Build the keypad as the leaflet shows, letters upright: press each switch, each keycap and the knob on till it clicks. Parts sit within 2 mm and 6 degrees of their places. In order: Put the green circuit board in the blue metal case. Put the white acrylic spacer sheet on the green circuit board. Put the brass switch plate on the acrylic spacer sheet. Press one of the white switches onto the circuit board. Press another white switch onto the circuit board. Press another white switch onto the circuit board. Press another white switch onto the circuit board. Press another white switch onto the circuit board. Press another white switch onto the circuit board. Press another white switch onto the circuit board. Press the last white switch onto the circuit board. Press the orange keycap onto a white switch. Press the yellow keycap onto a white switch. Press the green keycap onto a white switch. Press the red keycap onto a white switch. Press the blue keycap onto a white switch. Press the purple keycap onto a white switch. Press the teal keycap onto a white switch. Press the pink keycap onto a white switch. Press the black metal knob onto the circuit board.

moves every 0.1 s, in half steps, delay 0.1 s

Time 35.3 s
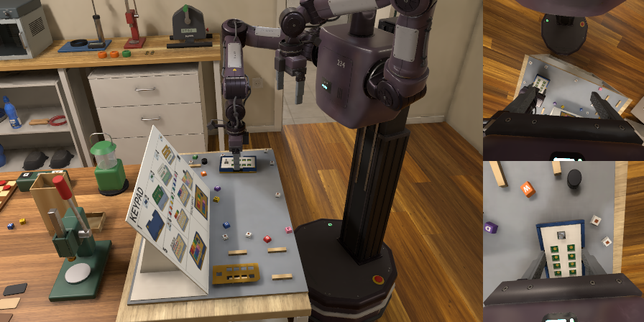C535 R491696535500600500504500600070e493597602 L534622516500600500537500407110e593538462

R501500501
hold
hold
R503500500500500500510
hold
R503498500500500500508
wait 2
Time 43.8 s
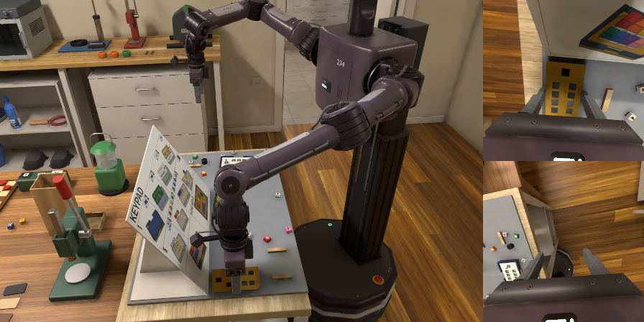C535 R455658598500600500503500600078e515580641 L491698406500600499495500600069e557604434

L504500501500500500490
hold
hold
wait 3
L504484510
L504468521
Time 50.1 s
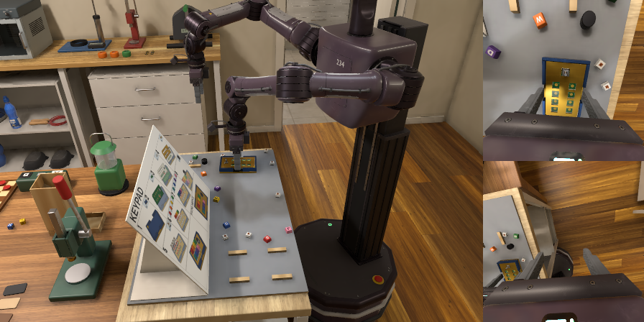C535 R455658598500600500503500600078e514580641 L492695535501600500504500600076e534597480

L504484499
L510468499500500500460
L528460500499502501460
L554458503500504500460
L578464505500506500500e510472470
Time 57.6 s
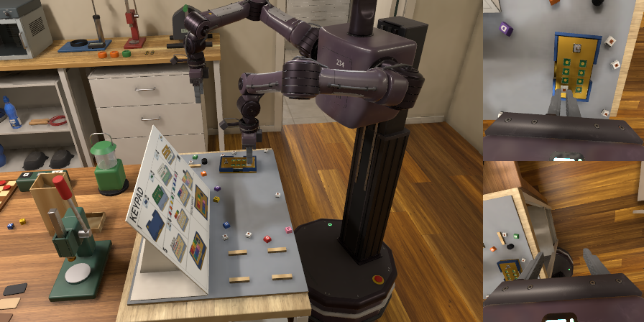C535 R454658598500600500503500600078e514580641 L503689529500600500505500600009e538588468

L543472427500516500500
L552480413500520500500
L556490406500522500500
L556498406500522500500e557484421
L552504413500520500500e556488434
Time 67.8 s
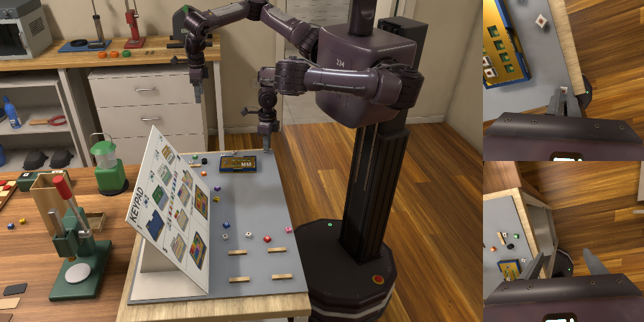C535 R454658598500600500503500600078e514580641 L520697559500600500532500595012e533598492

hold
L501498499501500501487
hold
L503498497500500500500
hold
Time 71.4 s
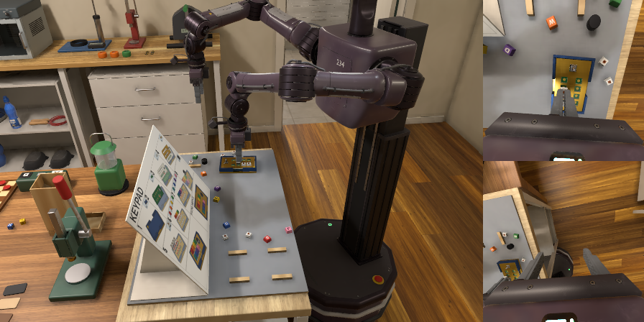C535 R455658598500600500503500600078e514580641 L493691531500600500503500600003e535595476

L503512500
L503512500
L503512500
L501518499
L503522497
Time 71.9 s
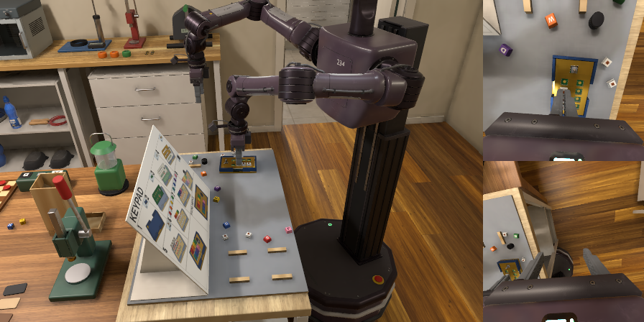C535 R455658598500600500503500600078e514580641 L493693531500600500503500600003e535596476

hold
hold
L504510499500500500510
L504500499500500500507
L504498499
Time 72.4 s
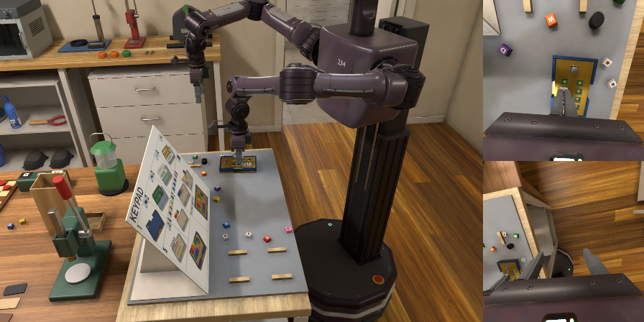C535 R454658598500600500503500600078e514580641 L493693531500600500503500600003e535596476

hold
hold
hold
hold
hold
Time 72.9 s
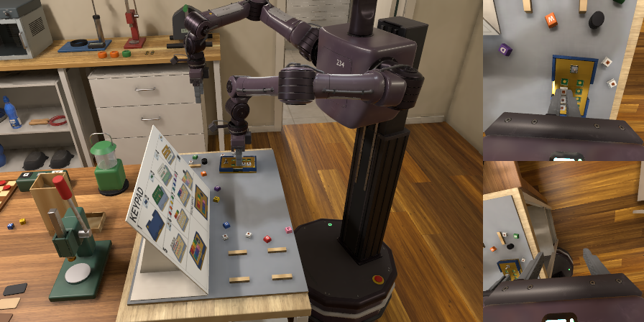C535 R455658598500600500503500600078e514580641 L493693531500600500503500600009e535596475

L501484493500502500500
L503468480500502500503
L508464453500506500503
L509470424500510500503e522468442
L512478395500512500503
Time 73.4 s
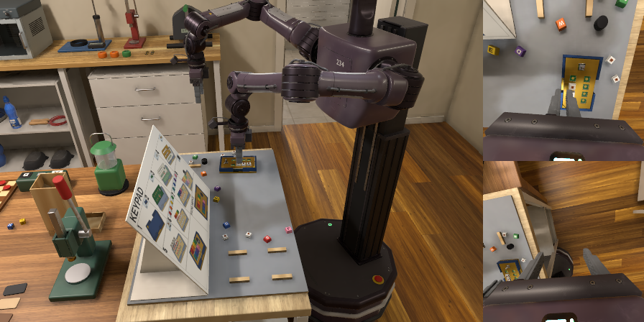C535 R455658598500600500503500600078e514580641 L494687521500600500508500600012e538591467

L512482378500514500500
L513488373500516500500
L514492371500518500500
L514494371500516500500
L513496373500516500500
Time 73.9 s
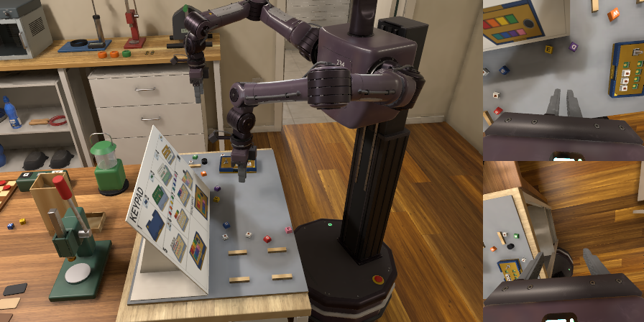C535 R455658598500600500503500600078e515580641 L497684486499600500523500597012e552586443

L513500373499516499500e549488452
L514504374499516499500
L512506384500514500500
L511510394500512500500
L511514417500510500500e521520476
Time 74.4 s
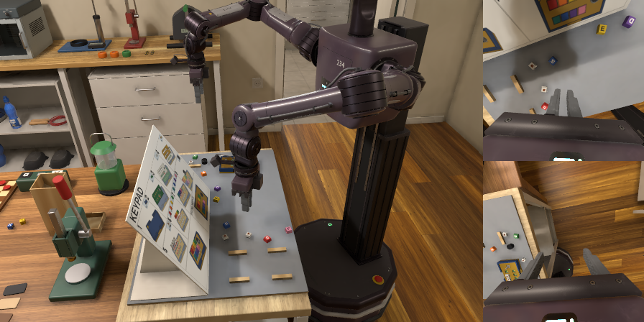C535 R455658598500600500503500600078e515580641 L500686451500600500537500593012e565585431

L508514442500508500500e511524483
L505512468
L503508489
hold
hold
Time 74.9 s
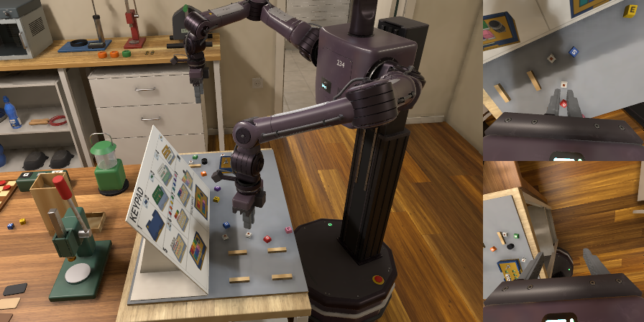C535 R455658598500600500503500600078e515580641 L500688445500600501540499592012e567588428

L503498500
hold
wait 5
L503516500
L503534500
L503538500
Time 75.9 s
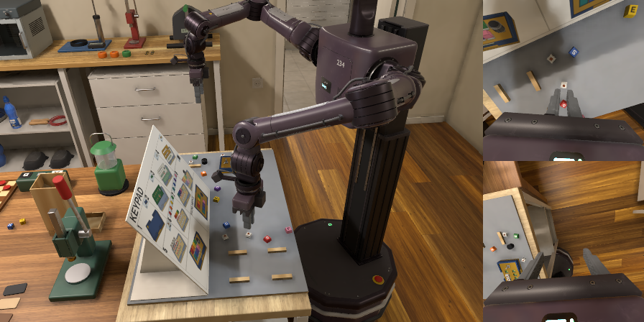C535 R455658598500600500503500600078e515580641 L500691445500600500540499592012e566590429

L503534500e492524500
L503522500499500501500e493528499
L501510499e496520499
Le497510500
hold
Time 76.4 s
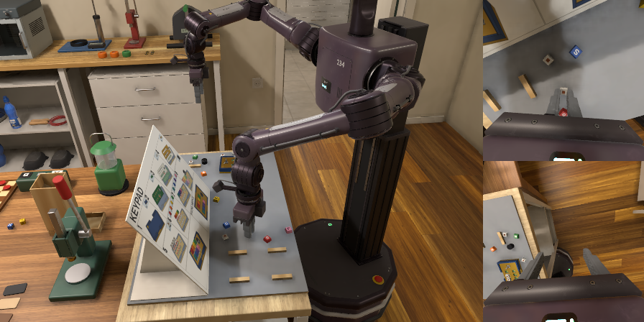C535 R455658598500600500503500600078e515580641 L500697445500600500540500592012e565595428

L503498500
L503498500500500500487
hold
hold
hold
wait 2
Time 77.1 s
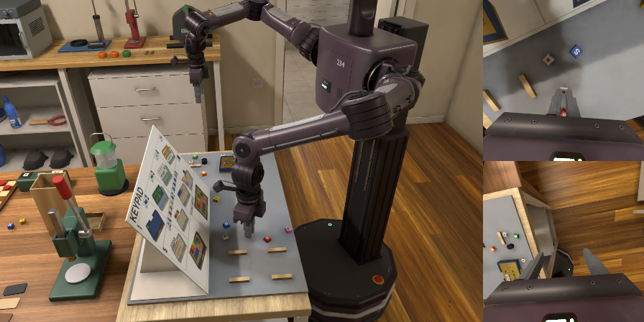C535 R455658598500600500503500600078e515580641 L500697445500600500540500592003e565595428

hold
hold
L503484503
L501468510
L500458531500496500500
L494458557500492500500
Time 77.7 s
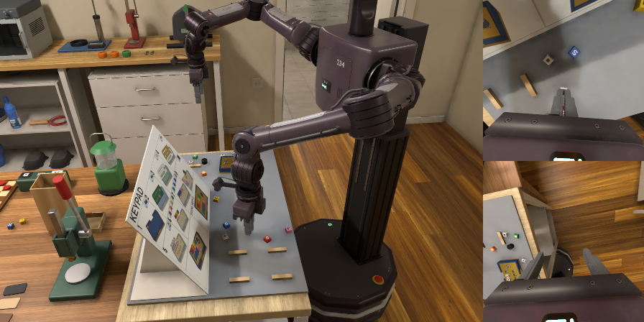C535 R455658598500600500503500600078e515580641 L500693447500600500539500592003e566592428

L491464585500490500500
L488472602500488500500
L488478610501486499500
L488484610501486499500
L488490610500486500500e446490562
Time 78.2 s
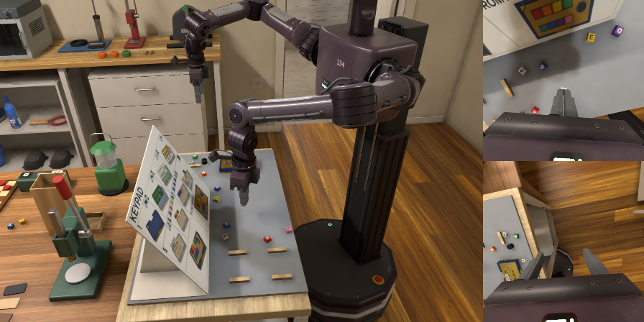C535 R455658598500600500503500600078e515580641 L496684473500600500528500596003e555591438

L486492612500486500500e447480572
L486492612501486501500e448494573
L488496610501486501500e453506572
L488500610500486500500e454508582
L488502610500486500500e460498593
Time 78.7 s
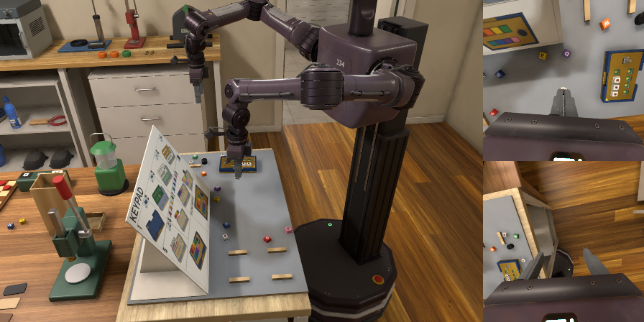C535 R455658598500600500503500600078e515580641 L492683504500600500515500599003e541589458

L489506603501486501500e467502589
L491508590501488501500
L492512569501492501500
L495512547501494501500
L498510524
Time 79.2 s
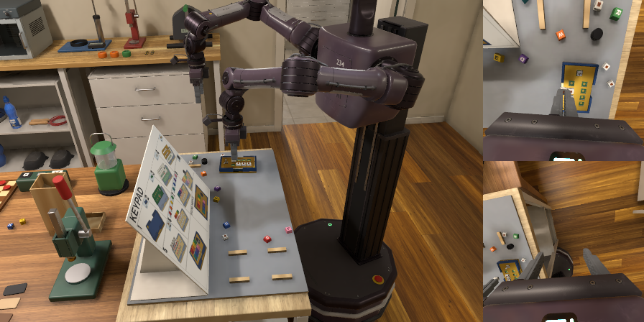C535 R455658599500600500503500600078e514580641 L489686529500600500504500600003e535591477

L503506509
L504502501500500500500
hold
hold
L501498499
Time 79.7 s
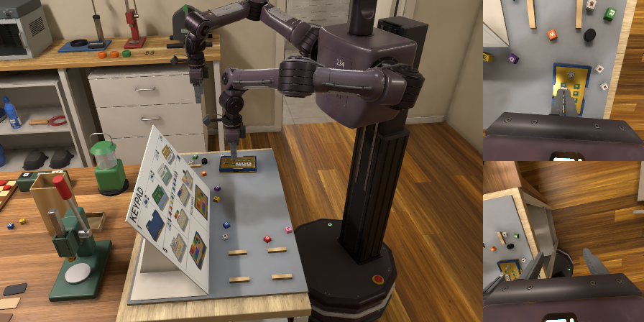C535 R455658598500600500503500600078e514580641 L489687531500600500503500600003e535592478

hold
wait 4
L501510499
L501520499
L503520497
L503518497
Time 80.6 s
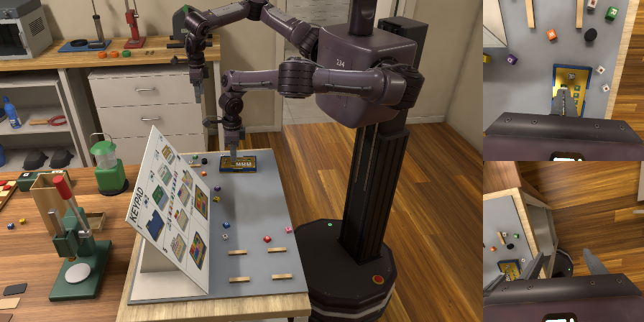C535 R455658598500600500503500600078e514580641 L488690531500600500503500600003e534594479

L504514499
L503510500
L503510500
L503512500
L503518500
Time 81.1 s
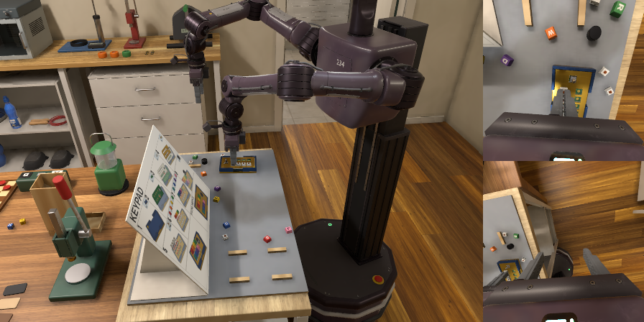C535 R455658598500600500503500600078e514580641 L488693531500600500503500600003e534596479

L504522499
L503522497
hold
hold
L503510497500500500510
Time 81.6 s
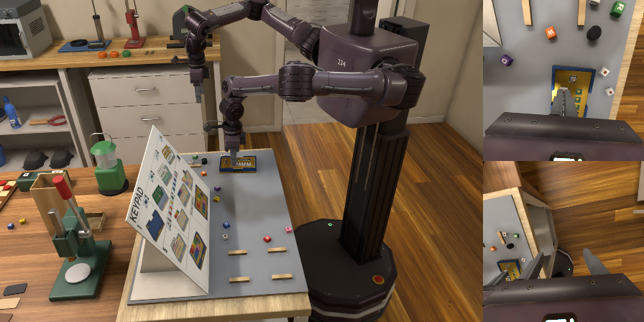C535 R455658598500600500503500600078e514580640 L488693531500600500503500600003e534596479

L503502497500500500507
L504500499
hold
hold
L503498500
